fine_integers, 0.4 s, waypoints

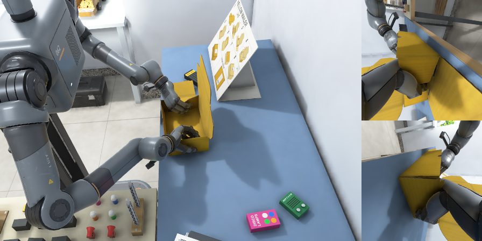R 470 -65 31, 73 6 -68, -6 100 2, 22, tips 15 27 123, 25 67 124, 6 65 122, -14 66 121. L 458 143 22, 75 2 -66, -3 100 -1, 0, tips 17 -40 122, 24 -55 124, 6 -51 124, -13 -49 120. Base. Camera 459 -790 932, -2 69 -72, 100 -5 -8
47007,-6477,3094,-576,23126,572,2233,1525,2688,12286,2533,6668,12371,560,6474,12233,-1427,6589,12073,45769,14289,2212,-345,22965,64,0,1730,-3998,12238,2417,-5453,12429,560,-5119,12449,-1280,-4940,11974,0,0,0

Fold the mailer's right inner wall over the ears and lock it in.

47029,-6345,3247,-599,23241,533,386,1780,5865,11081,2434,5380,11971,560,6022,12112,-1472,6578,12077,45590,14395,1113,-260,22931,-5,7,2189,-7021,10707,2217,-3562,11525,560,-4143,11898,-1293,-4790,11904,-1,0,-3
